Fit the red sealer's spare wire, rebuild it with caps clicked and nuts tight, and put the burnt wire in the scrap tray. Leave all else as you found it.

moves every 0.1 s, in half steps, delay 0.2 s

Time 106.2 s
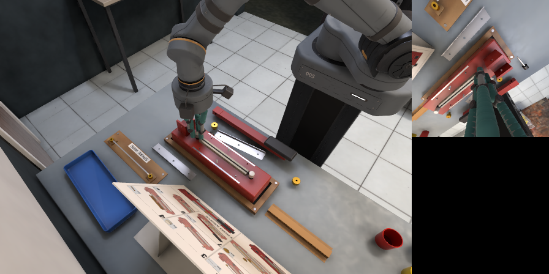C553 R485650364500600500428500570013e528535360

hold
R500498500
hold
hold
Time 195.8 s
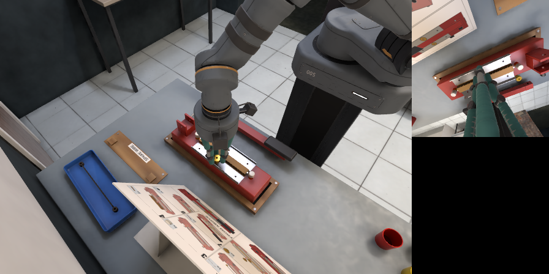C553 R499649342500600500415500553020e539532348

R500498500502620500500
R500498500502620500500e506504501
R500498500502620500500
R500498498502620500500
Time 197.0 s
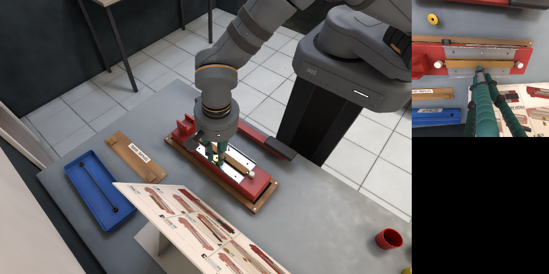C553 R499649342500600499600500491020e541534349

R498500498502616500500
R500500500500470500500
hold
hold
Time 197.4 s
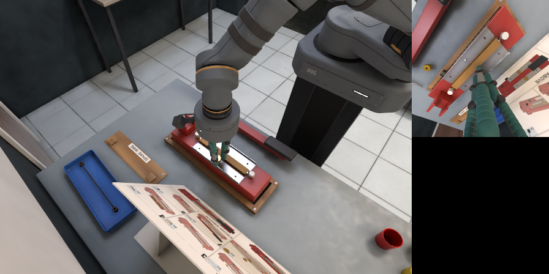C553 R499649342500600500576500435021e541534348

hold
hold
R502500500500498500510
hold
hold
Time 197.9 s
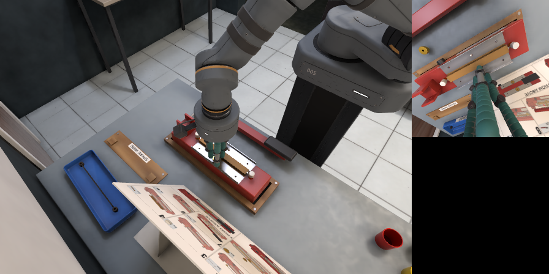C553 R499649342500600500587500451020e541534348

hold
R500496502500498500500
R500480504500492500500
R499464514498478500500
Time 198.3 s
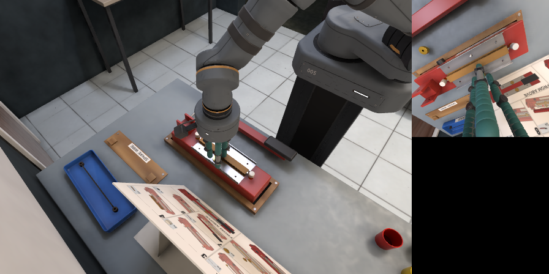C553 R499649342500600500588500452031e541534348

R498462536498448500500
R500470558500420500503e509480533
R499484570500402500500e504488539
R501496572500396498500e496492538
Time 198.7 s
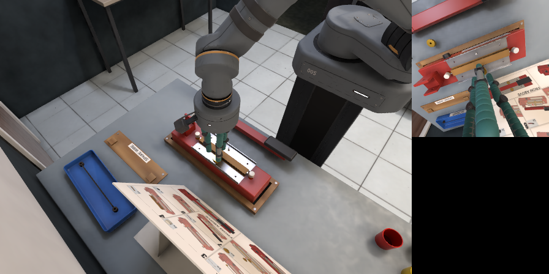C553 R499643345500600499595500470031e542529351

R498504574500394498500e492500539
R498508576498394500500
R500514574498394500500
R501520572500396500500
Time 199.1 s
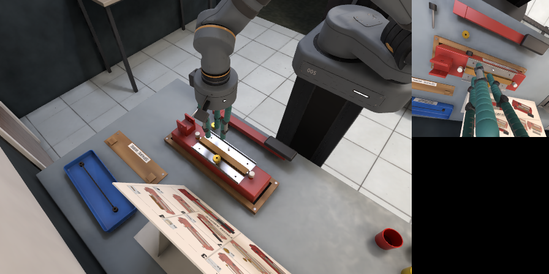C553 R499641361500600500590500543034e543527359

R499532566500394500500
R498542560500394500500
R499552550500394500500e481538532
R500554536500402500500
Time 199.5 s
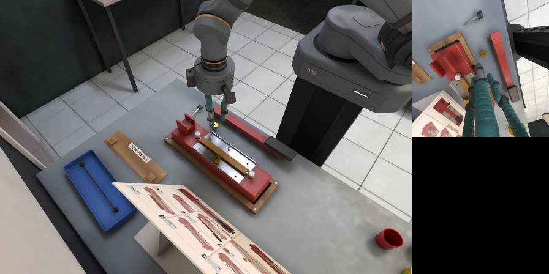C553 R499646377500600499533501594034e539530368

R502546518500422500500
R499532506500448502500
R498516500500474502500
hold
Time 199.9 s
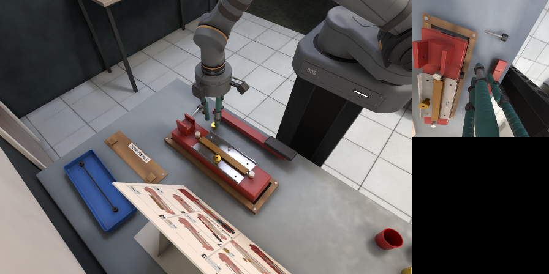C553 R499657385501600500465501594034e535537374

hold
R502506500
R502514500
R502518500500502500500
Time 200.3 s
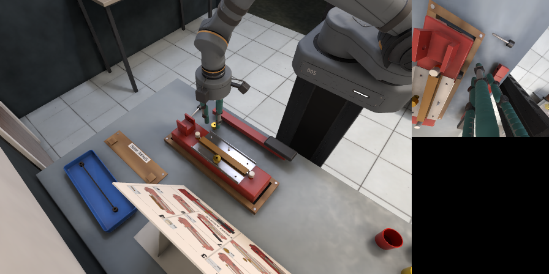C553 R499659385500600500454500589034e534539374

R502518500
R502516500
R500512500
R498506500
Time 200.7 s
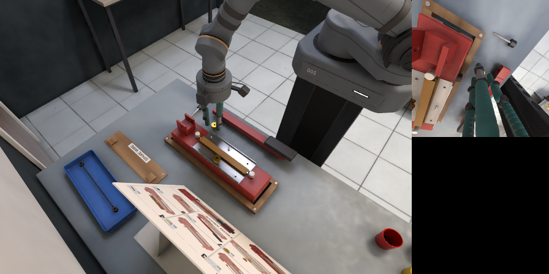C553 R499662385500600500455500589034e533541375

R500502500502500500478
hold
R500500500500500500500
hold
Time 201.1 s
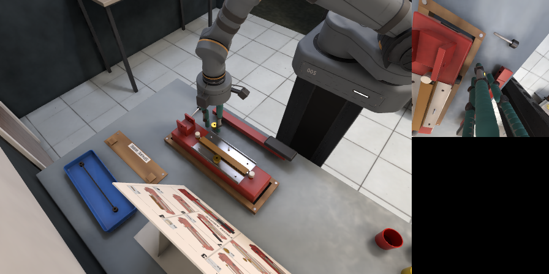C553 R499664385500600500455500589033e532542375

hold
hold
hold
hold
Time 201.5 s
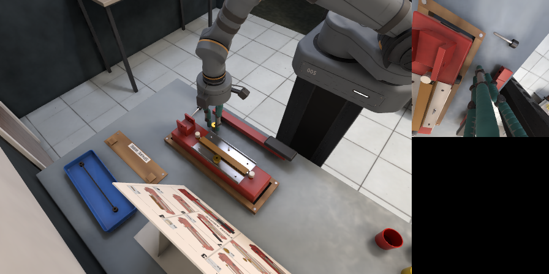C553 R499664385500600500455500589021e532542375

R500498498500498500500
R500484498500492500500
R503466494500478500500
R506450483500448500500
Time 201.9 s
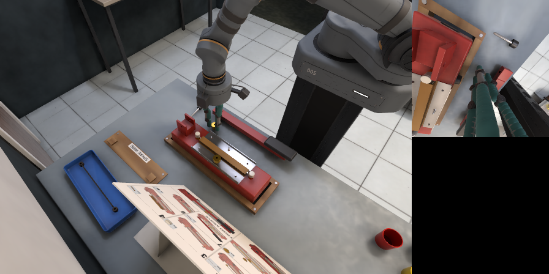C553 R499664385500600500455500589020e532542375

R509442469500420500500
R513448455498404498500
R516458445498398498500
R517466437500396498500
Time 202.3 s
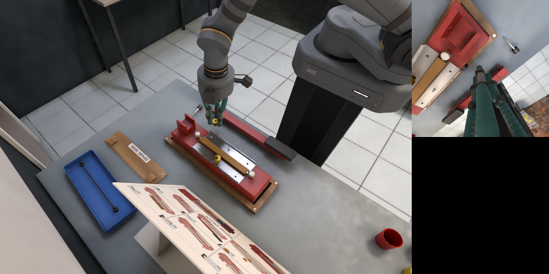C553 R500652380499600500420499560020e538532370

R519472434500396500500
R519476434498396498500e530488465
R519480434498396498500e526488464
R519488436498398500500e524492466
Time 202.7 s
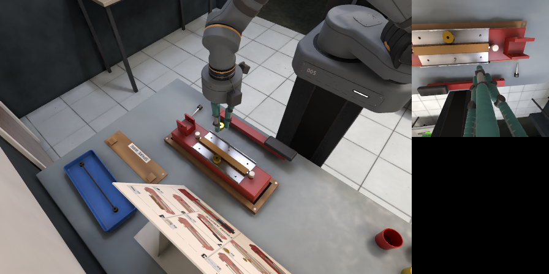C553 R504646366500600500401500487020e545527362

R516498439498404500500
R512510457498428500500
R506520479500458500500
R501516494500482500500
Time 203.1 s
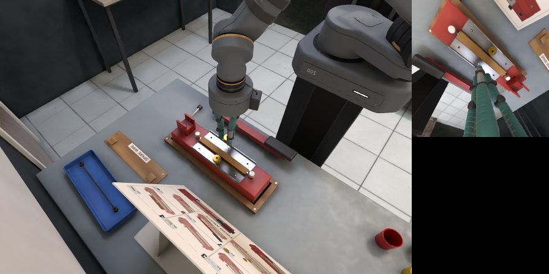C553 R508644353500600500435500424020e548527355

hold
hold
hold
hold
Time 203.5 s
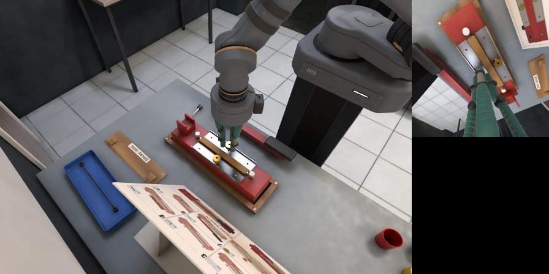C553 R508646351500600500445500416020e547528354

R500500500500486500500
R500502500498472500500
R498506500498468500500
R500510500500470500500
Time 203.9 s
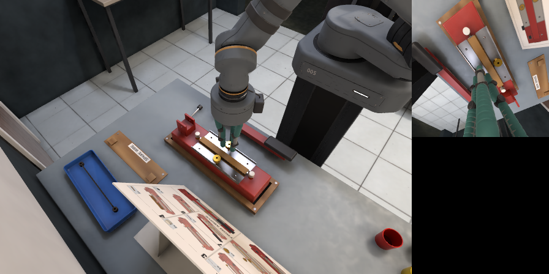C553 R508646351500600500448500415020e547528354

R500512498500480500500
R500512498500500500500
R500506500500550500500
R500504498500596500500
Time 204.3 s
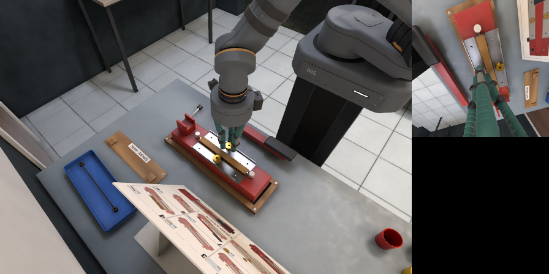C553 R508648351500600500467500406020e546529354

R500504498500616500500
R500504498502620500500e506508501
R500504498502622500500
R500504498502622500500
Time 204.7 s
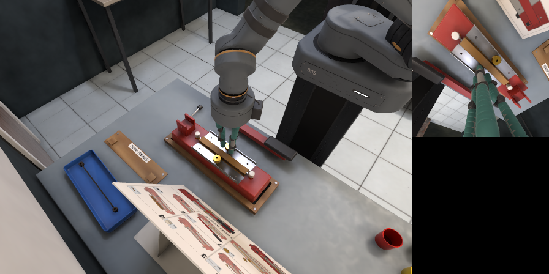C553 R508649352500600500421500438020e545529354

R498504498500622500500
R498504498500622500500
R498504498502622500500
R498504498502622500500
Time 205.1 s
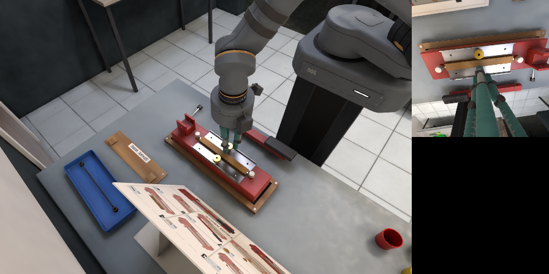C553 R508649351500600500406500534020e546529354

R498504500502622500500e506506503
R500504500502622500500
R500504500502622502500
R500504500502620500500
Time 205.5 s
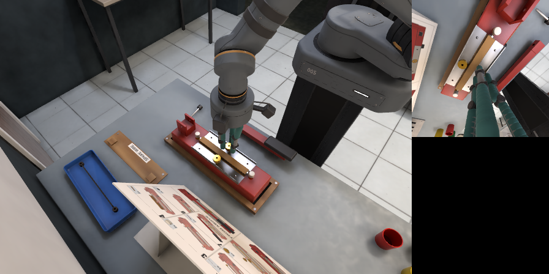C553 R508649351501600500468500595020e546530354

R500502500502620500500
R500502500502622500500
R500502500502622500500
R500502500502622500500e504506500
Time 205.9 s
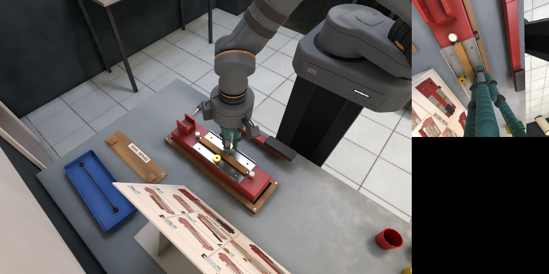C553 R508649351500600500544500590020e546529354

R500502500502620500500
R500502500502620500500
R500502500502622500500
R500502500502620500500
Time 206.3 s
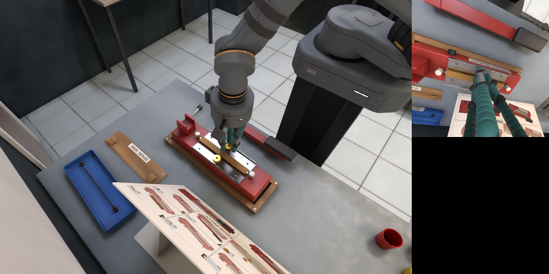C553 R508649351500600500598500521020e546530355

R500502500502620500500
R500502498502620500500e502506498
R500502498502620498500
R500502498502612500500
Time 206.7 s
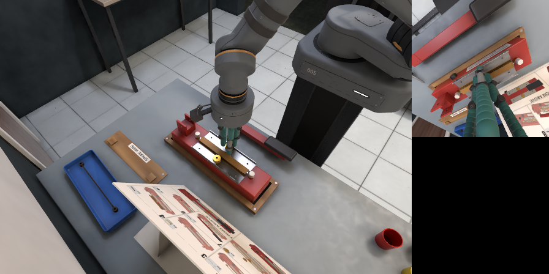C553 R508649351500600500577500436020e546529355

R500502498502570500500
R500502498500526500500
hold
hold
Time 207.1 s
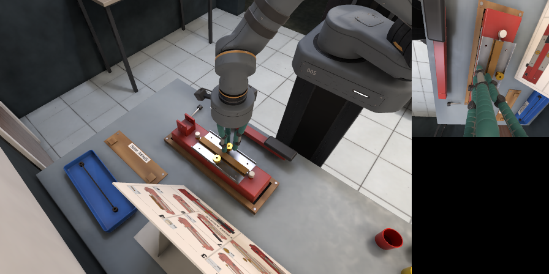C553 R508649351500600500512500401020e546529354

R500500500500500500500
hold
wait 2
R500500500500500500510
R500502500500498500509
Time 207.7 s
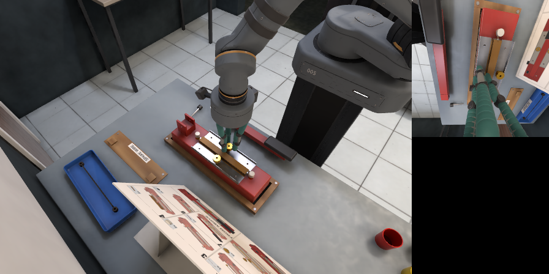C553 R508649351500600500511500401020e546529354

hold
hold
R500500498500496500500
R500500498500460500500
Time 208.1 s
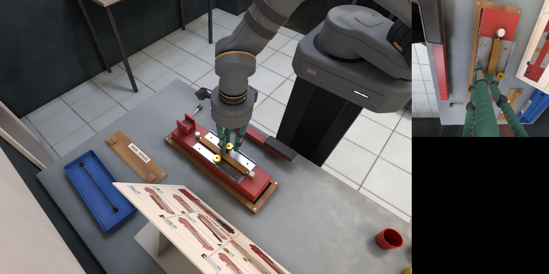C553 R508649351500600500512500401030e546530354

R500500500498412500500
R500500500498386498500
R500500500498380500500
R500500500498380500500e504502502
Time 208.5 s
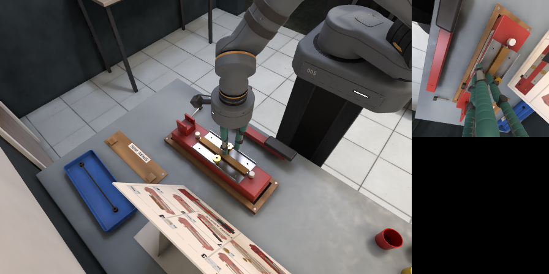C553 R508649351500600500552500414029e546529354

R500500500498380500500
R502500500500380500500
R500500500500380500500
R498500500498380500500e502502502
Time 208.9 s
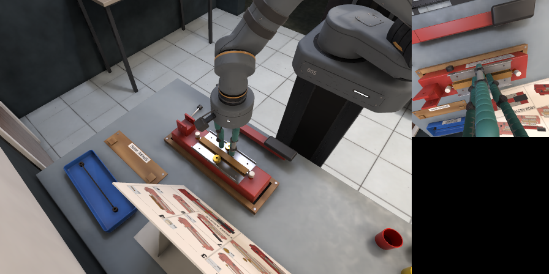C553 R508649351500600500599500487029e545529354

R500500502498380500500
R502500502498380500500
R500498500498380500500
R498500498498380500500
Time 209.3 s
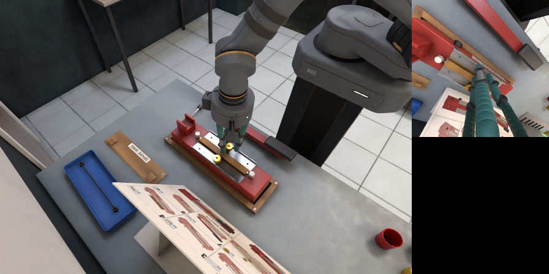C553 R508649351500600500572500569029e546529354

R500500500500380500500e504506500
R500500500500380500500
R502500500498380500500
R500500500498380498500
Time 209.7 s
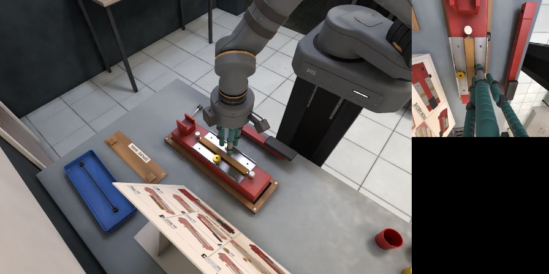C553 R508649351500600500491500600029e546529354

R498500500500380498500
R500500500500380500500
R502500500498380500500e506502503
R500500500498380500500
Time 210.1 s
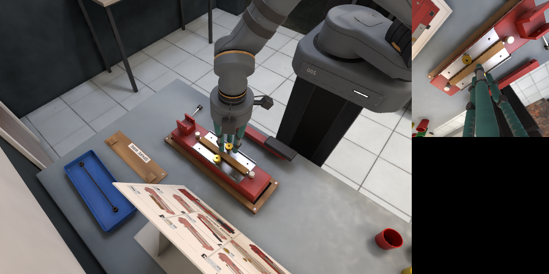C553 R508649351500600500417500555029e545529354

R500500500498382500482
R500500500500420500500
R500500500500468500500
R500498500500494500500
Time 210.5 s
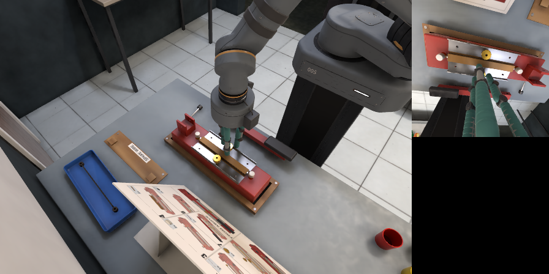C553 R508649351500600500404500473028e545529354

hold
hold
hold
hold
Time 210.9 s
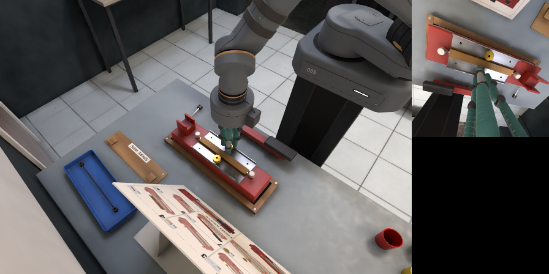C553 R508649351500600500406500467021e545529354

R500498498500504500500
R500498498500540500500
R500498498500588500500
R500498498502616500500
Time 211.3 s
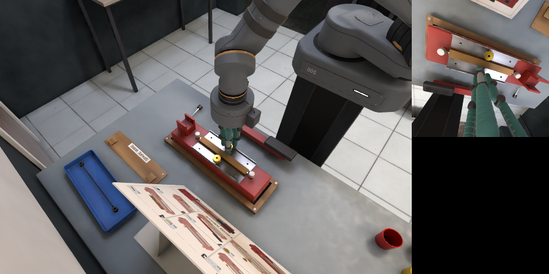C553 R508649351500600500404500471020e545529354

R500498498502622500500e504502498
R500498498502622500500
R500498498500622500500
R500498498502622500500
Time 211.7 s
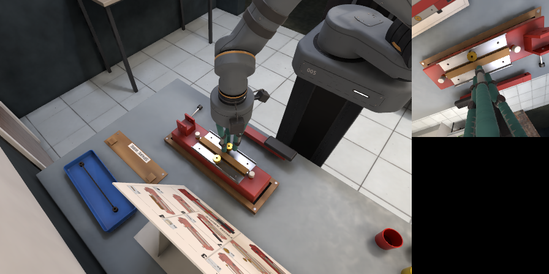C553 R508649352500600500414500550020e545529354

R500498498502622500500
R500498498502620500500e506504501
R500498498500620500500
R500498498502620502500
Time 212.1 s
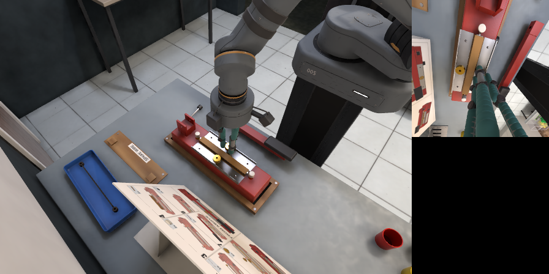C553 R508649352500600500486500599020e545529354

R500498498502622502500
R500498500502622500500
R500498500500620500500
R500500500502620500500
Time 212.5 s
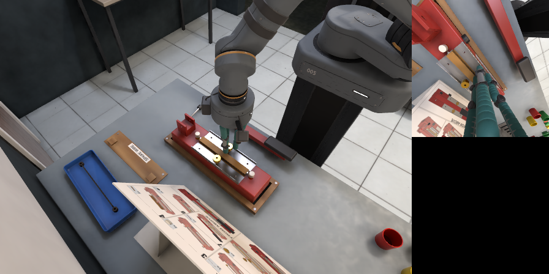C553 R508649351500600500569500573020e545529354

R500500500502620500500e506504501
R500500500502620500500
R500500500502620500500
R500500500502620500500
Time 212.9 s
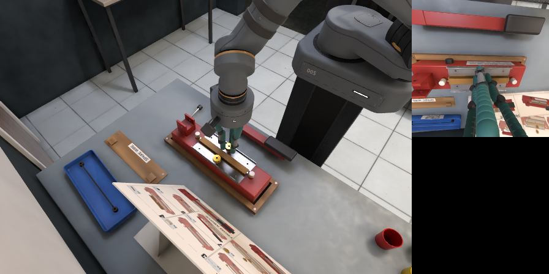C553 R508649351500600500600500492020e545529354

R500500500502620500500
R500500500502620500500
R500498500502618498500e504504500
R500498500502580498500
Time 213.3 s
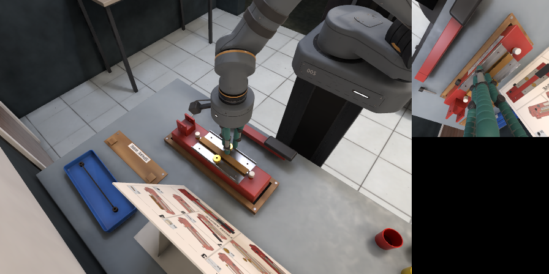C553 R508649351500600499556499417020e545529355

R502498500502532500500
hold
hold
R500498500500500500510
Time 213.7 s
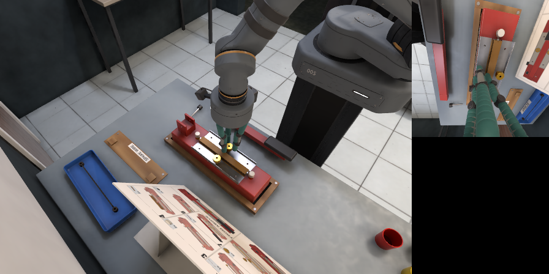C553 R508649351500600500512500401020e546530355

R500498500500500500509
hold
hold
R500502500500496500500
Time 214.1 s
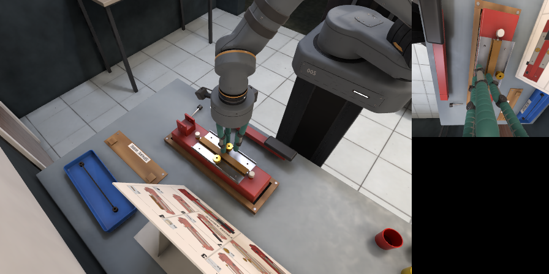C553 R508649351500600500512500401030e546529354

R500500500500460500500
R500500500500414500500
R500500500500386500500
R500500500498380498500
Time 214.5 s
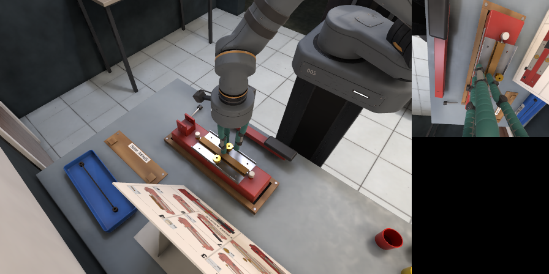C553 R508649351500600500532500405030e546529354

R500500500498380498500
R500500500498380500500e506502503
R500500500498380500500
R502500500498380500500
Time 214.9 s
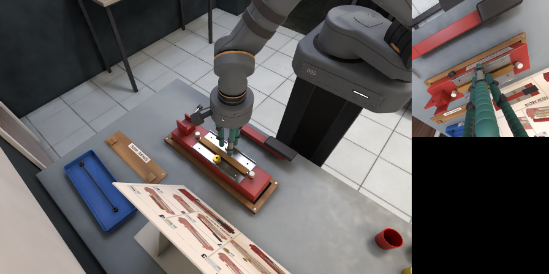C553 R508649351500600500594500465030e545529354

R500500500498380500500
R498500500498380500500
R500500500498380500500e504504502
R502500500498378500500
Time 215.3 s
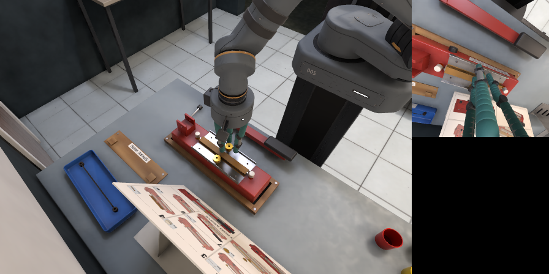C553 R508649351500600500586500551030e545529354

R500498500498380500500
R498500500498380500500
R498500500500380500500
R500500502500380500500
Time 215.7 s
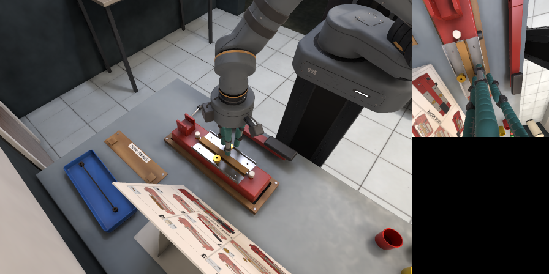C553 R508649351500600500513500599030e545529354

R502500500498380500500e506502503
R500500500498380500500
R500500500498380500500
R500500500500380500500
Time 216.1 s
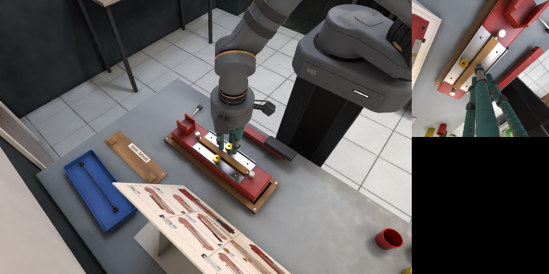C553 R508649351500600500431500572030e545529354

R500500500500378500500
R500500500500382500482e500500498
R500500500500420498500
R500500500500468498500
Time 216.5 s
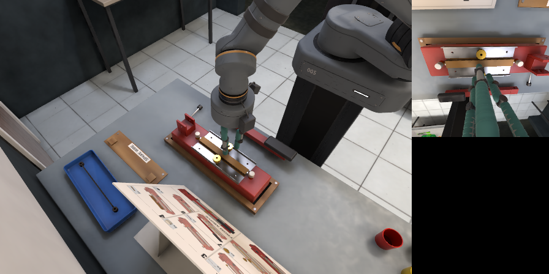C553 R508649351500600500400500491030e545529354

R498498500500494500500
R500500500
hold
hold
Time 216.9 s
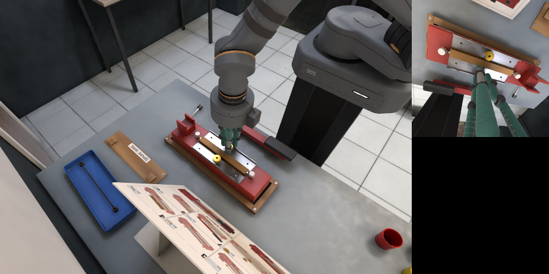C553 R508649351500600500406500467021e545529354

hold
R500500500500504500500
R500500500500540500500
R500500500500588500500
